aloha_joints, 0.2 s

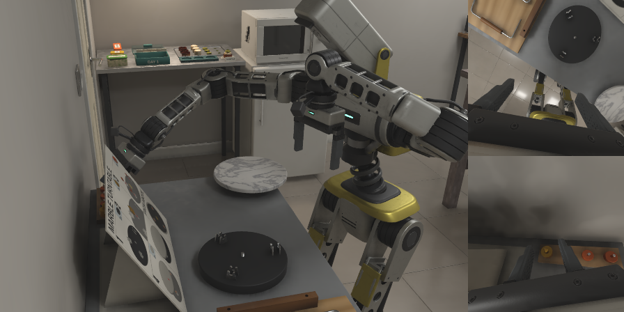R joints 89 55 -105 76 -121 35 -134, 655 -387 114, 73 -6 -68, -8 -100 0, 44. L joints 117 40 -81 115 -60 104 -100, 328 127 321, 0 0 -100, 0 -100 0, 110. Torso joints 435. Base. Camera 1051 854 788, -51 -75 -42, -83 56 0
[2.037, 0.694, -1.413, 1.999, -1.041, 1.815, -1.739, 1.00, 1.553, 0.963, -1.830, 1.334, -2.103, 0.609, -2.330, 0.40, 0.435, 0.000, 0.000, 0.000]

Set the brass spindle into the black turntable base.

[2.037, 0.694, -1.413, 1.999, -1.041, 1.815, -1.739, 1.00, 1.508, 0.936, -1.828, 1.307, -2.163, 0.570, -2.271, 0.40, 0.435, 0.000, 0.000, 0.000]
